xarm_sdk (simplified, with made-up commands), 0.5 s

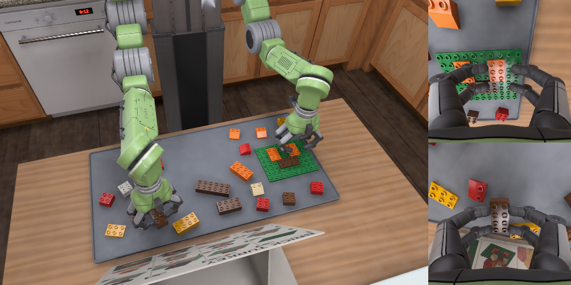R 619 -198 36, 0 0 -100, -36 93 0, 26, tips 19 -20 130, 18 21 130, -18 21 130, -18 -20 130. L 466 242 31, 0 0 -100, -1 100 0, 34, tips 18 25 130, 18 -25 131, -18 -25 131, -18 25 131. Base. Camera 1042 -136 806, -63 13 -76, 20 98 0
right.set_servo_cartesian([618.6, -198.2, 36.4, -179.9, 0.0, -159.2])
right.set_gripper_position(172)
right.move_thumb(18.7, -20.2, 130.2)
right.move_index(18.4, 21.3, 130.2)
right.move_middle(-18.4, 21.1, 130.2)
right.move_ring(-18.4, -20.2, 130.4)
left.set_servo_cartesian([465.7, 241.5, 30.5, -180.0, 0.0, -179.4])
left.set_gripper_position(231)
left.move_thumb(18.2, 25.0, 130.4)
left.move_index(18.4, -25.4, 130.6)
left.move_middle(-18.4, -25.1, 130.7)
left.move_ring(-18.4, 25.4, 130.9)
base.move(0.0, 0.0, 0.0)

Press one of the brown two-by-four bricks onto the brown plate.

right.set_servo_cartesian([590.2, -92.1, 57.4, -179.8, -0.4, -139.9])
right.set_gripper_position(72)
right.move_thumb(18.7, -14.2, 127.3)
right.move_index(18.4, 10.3, 125.2)
right.move_middle(-18.4, 10.1, 125.2)
right.move_ring(-18.4, -9.2, 125.4)
left.set_servo_cartesian([450.6, 305.6, 45.0, -179.7, 0.1, -226.7])
left.set_gripper_position(233)
left.move_thumb(18.2, 24.9, 130.4)
left.move_index(18.4, -25.6, 130.7)
left.move_middle(-18.4, -25.6, 130.9)
left.move_ring(-18.4, 25.2, 131.1)
base.move(-0.1, 0.0, 0.0)
